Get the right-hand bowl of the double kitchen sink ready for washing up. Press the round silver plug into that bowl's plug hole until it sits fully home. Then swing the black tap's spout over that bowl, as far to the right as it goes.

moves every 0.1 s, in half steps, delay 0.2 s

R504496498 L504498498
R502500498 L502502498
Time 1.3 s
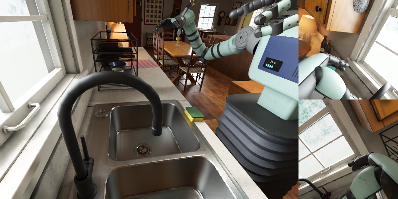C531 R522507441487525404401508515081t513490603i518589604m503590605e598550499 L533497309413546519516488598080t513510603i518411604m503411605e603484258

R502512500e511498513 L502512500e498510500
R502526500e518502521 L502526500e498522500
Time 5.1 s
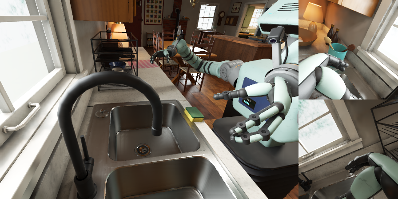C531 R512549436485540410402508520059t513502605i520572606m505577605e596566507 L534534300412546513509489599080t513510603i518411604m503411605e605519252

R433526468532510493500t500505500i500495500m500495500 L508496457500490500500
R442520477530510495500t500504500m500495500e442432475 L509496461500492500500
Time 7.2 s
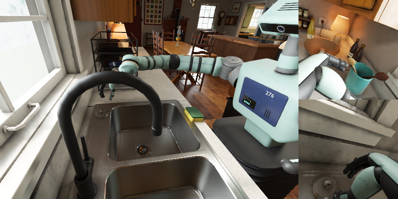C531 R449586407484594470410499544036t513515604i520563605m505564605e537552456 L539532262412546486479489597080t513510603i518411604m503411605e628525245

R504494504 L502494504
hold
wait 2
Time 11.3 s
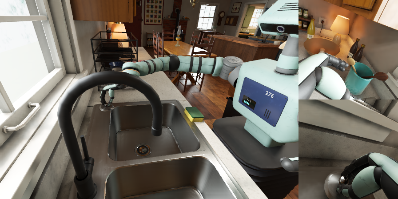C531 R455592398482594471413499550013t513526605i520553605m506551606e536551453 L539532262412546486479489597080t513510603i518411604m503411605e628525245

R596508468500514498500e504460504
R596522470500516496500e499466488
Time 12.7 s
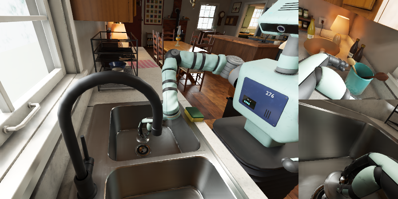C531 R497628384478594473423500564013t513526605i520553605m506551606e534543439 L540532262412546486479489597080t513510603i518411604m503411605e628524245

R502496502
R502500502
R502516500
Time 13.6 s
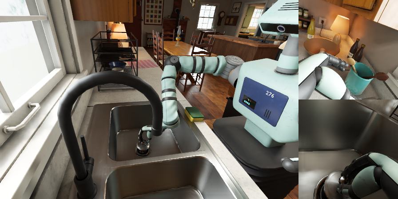C531 R497641383478594474423499564013t513526605i520553605m506551606e533551433 L539532262412546486479489597080t513510603i518411604m503411605e628525245

R502518502
R502512502
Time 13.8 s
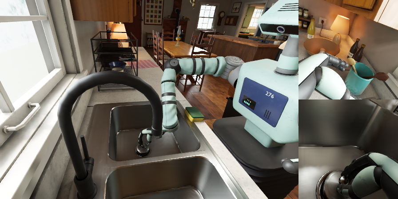C531 R497645383478594474423499564013t513526605i520553605m506551606e533554432 L539532262412546486479489597080t513510603i518411604m503411605e628525245

R502508502
R502508502
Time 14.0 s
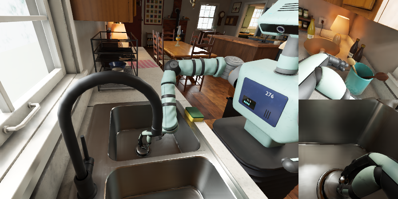C531 R497647383478594474423499564013t513526605i520553605m506551606e533555432 L540532262412546486479489597080t513510603i518411604m503411605e628525245

R502508502
R502508502
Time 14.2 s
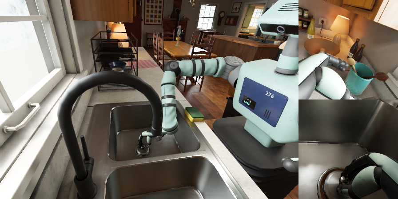C531 R497647383478594474423499564013t513526605i520553605m506550605e533556431 L540532262412546486479489597080t513510603i518411604m503411605e628525245

hold
hold
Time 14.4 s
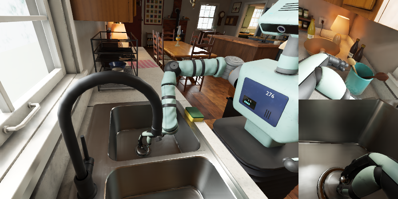C531 R497647383477594474423499564013t513526605i520553605m506550605e533556431 L540532262412546486479489597080t513510603i518411604m503411605e628525245

R502500502
R502494502t501508498i499496499m499497500
R502494502t500503500i500499500m500499500
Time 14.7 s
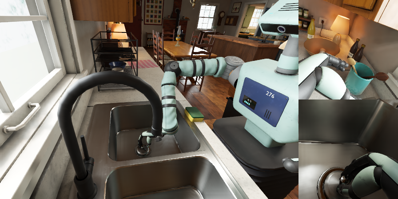C531 R497647383478594475423499564013t513526605i520553605m506550604e533556431 L540532262412546486479489597080t513510603i518411604m503411605e628525245

R502494502t500499500i500501500m500500499
R502492502t500499500i500501500m501501499
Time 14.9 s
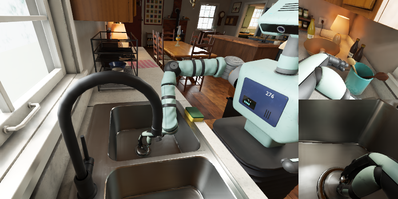C531 R497647383478594474423499564013t513526605i520553605m505550605e533556431 L539532262412546486479489597080t513510603i518411604m503411605e628525245

R502492502t500498500i500502500m500502500
R502492502t500498500i500503500m500503500
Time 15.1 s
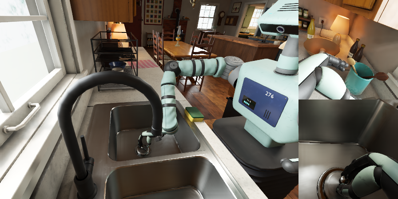C531 R497647383478594474423499564015t513524605i520554605m506551605e533555432 L539532262412546486479489597080t513510603i518411604m503411605e628525245

R502490502t500495499i500506500m500508500
R502486502t500492499i500508500m500512500
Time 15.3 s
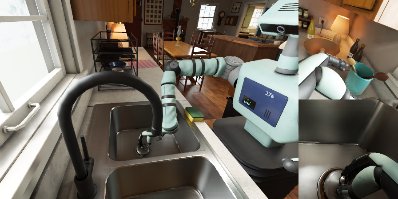C531 R497646383478594474423499564017t513523605i520555605m506552605e533555432 L540532262412546486479489597080t513510603i518411604m503411605e628525245

R502482502t500499500i499500500m500506501
R502470500498500502500t500496500i500503500m500506500
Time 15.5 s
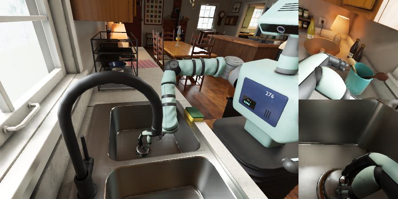C531 R497645383478594474423499564024t513521605i520559605m506556605e533554432 L540532262412546486479489597080t513510603i518411604m503411605e628525245

R502456496496500502500t500493500i500507500m500507500
R501438494492498505500i500508500m500506500
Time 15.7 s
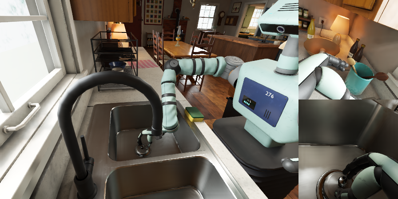C531 R497643383478594474423499564030t513519605i520560605m506561605e533552432 L540532262412546486479489597080t513510603i518411604m503411605e628525245

R503420490491498507500i500505500
R505406486491498507500
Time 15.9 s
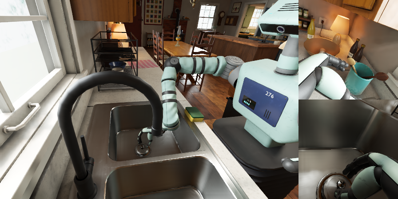C531 R497638382477593472423500564038t513515605i520565605m506566605e533547434 L540532262412546486479489597080t513510603i518411604m503411605e628525245

R506400481491498507500
R508398475489498507500
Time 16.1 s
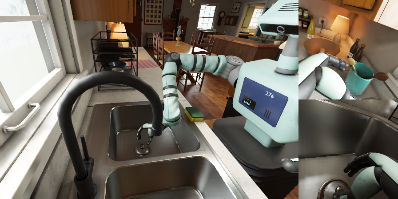C531 R497628380474591468422500563043t513512604i520567605m506567605e534540436 L540532262412546486479489597080t513510603i518411604m503411605e628525245

R508400473489498509500
R509402469489498509500
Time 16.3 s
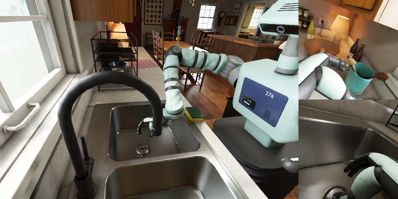C531 R498617377472589464422500562043t513511604i520567605m506567605e535533438 L540532262412546486479489597080t513510603i518411604m503411605e628525245

R513404465489498509500
R515404459487498509500
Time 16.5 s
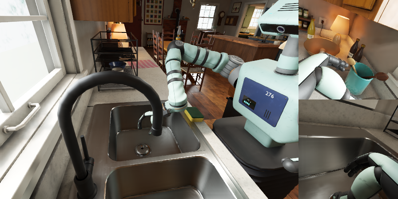C531 R499606374469586460421500561044t513511604i520567605m506567605e537527438 L540532262412546486479489597080t513510603i518411604m503411605e628525245

R516408454485498511500
R516410452483498512500
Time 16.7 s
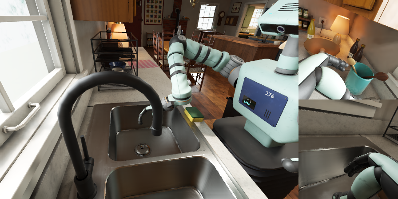C531 R500595369467583456421500561044t513511604i520567605m506567605e539522438 L540532262412546486479489597080t513510603i518411604m503411605e628525245

R520414450483498512500
R521416446485498513500
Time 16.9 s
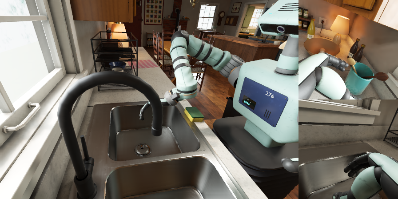C531 R502585364463579451420500560044t513511604i520567605m506567605e540518436 L540532262412546486479489597080t513510603i518411604m503411605e628525245

R521418442485496513500
R521420440485496511500
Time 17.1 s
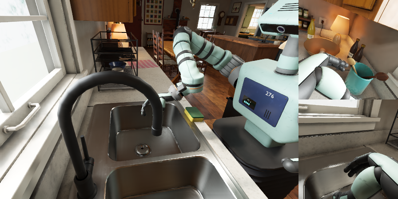C531 R504575358460574446420501560044t513511604i520567605m506567605e542514433 L540532262412546486479489597080t513510603i518411604m503411605e628525245

R521418440483498512500
R523420440483498512500
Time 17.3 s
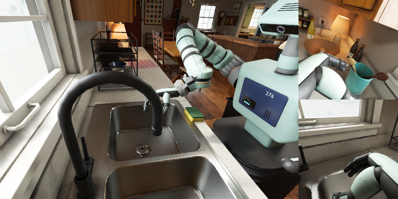C531 R506566350458569441419500559044t513511604i520567605m506567605e544511430 L540532262412546486479489597080t513510603i518411604m503411605e628525245

R523420442485498511500
R521420440485498513500
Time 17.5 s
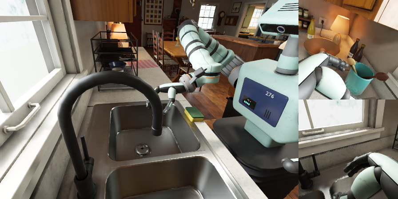C531 R508557343455563437419500558044t513511604i520567605m506567605e546508426 L540532262412546486479489597080t513510603i518411604m503411605e628525245

R517426436483496513500e522478454
R496446432489496509500e521486446
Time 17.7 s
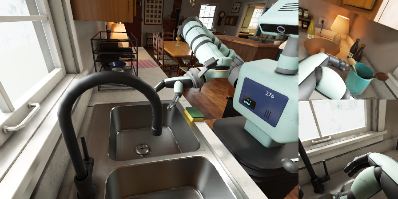C531 R510548336453558433418500558044t513511604i520567605m506567605e548505421 L540532262412546486479489597080t513510603i518411604m503411605e628525245

R476470434494498504500
R469490446
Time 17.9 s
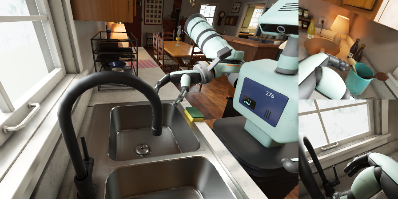C531 R511541328452552430418500557044t513511604i520567605m506567605e551502415 L540532262412546486479489597080t513510603i518411604m503411605e628524245

R472500460
R478508472
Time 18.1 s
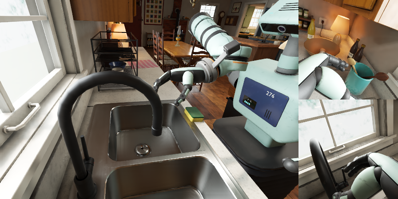C531 R508539321451551429417499556044t513511604i520568605m506567605e551505409 L540532262412546486479489597080t513510603i518411604m503411605e628525245

R484512481
R493508491
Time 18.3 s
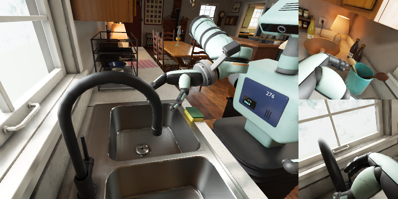C531 R505539316451551429417500556044t513511604i520568605m506567605e551507406 L539532262412546486479489597080t513510603i518411604m503411605e628525245

hold
hold
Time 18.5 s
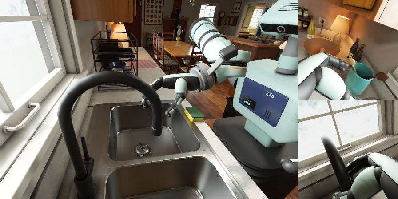C531 R503541314451551429417500556044t513511604i520568605m506567605e551508404 L539532262412546486479489597080t513510603i518411604m503411605e628525245

hold
hold
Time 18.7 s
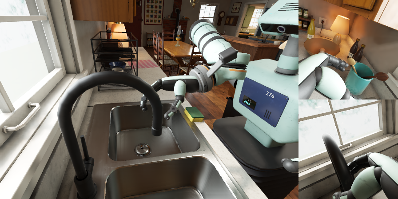C531 R503541314451551429417499556044t513511604i520568605m506567605e551508404 L540532262412546486479489597080t513510603i518411604m503411605e628525245

hold
hold
R502496504
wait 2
R500496504t500503500i500497500m500497500
Rt500509500i500492500m500492500
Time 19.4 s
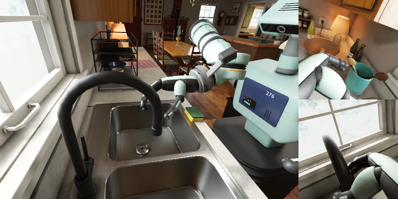C531 R503541314451551429417499556044t513511604i520568605m506567605e551508404 L540532262412546486479489597080t513510603i518411604m503411605e628525245

Rt500512500i500488500m500488500
Rt500502500i500499500m500499500
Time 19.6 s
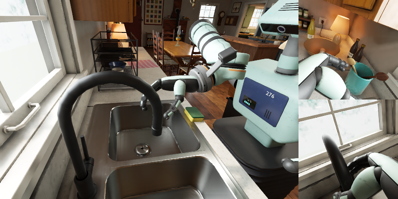C531 R503541314451551429417499556038t513514604i520565605m506564605e551508404 L540532262412546486479489597080t513510603i518411604m503411605e628525245

Rt500506499i500497499m499497499
Rt500502500i500496500m500496500
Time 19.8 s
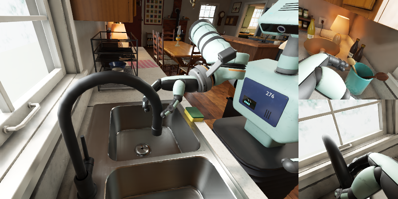C531 R503541314451551429417499556028t513519605i520560605m506560605e551508404 L540532262412546486479489597080t513510603i518411604m503411605e628525245

Rt500503500i500495500m500495500
Rt500503500i500496500
Rt500504500i500499500
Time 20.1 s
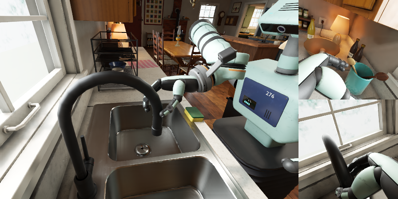C531 R503541314451551429417499556023t513522604i520557605m505557605e551508404 L540532262412546486479489597080t513510603i518411604m503411605e628525245

Rt500501500i500499500m500499500
R503498506t500502500i500499500
R499496514498498500500t500501500
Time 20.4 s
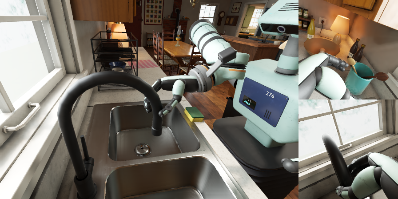C531 R503541314451551429417499556019t513524604i520555605m506555605e551508404 L540532262412546486479489597080t513510603i518411604m503411605e628525245

R496496524498496500500
R491496539498492500500
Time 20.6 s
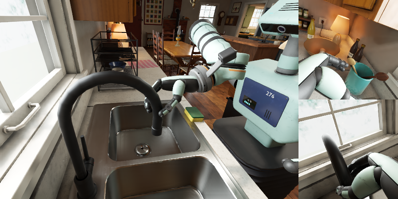C531 R503541315452550428417500556018t513523605i520554605m506555605e550508406 L540532261412546487479489597080t513510603i518411604m503411605e628525245

R486496551498488500500i500501500
R477498562500486500500
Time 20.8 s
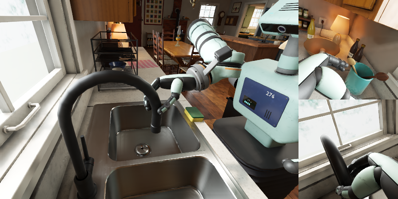C531 R502541318454550427415500553018t513523605i520554605m506555605e549508410 L540532262412546487479489597080t513510603i518411604m503411605e628525245

R468496569500484500500
R458496570500482500500
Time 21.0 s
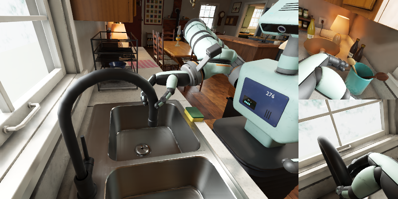C531 R500541325458549424413500549019t513523605i520555605m506555605e546509419 L540532262412546487479489597080t513510603i518411604m503411605e628525245

R450496571500480498500
R445498565500480498500t499502499
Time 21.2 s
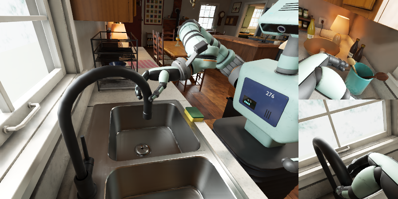C531 R495541332463549421410500543019t513523605i520555605m506555605e544511429 L540532262412546487479489597080t513510603i518411604m503411605e628525245

R441498557500482500500
R442496547500484502500
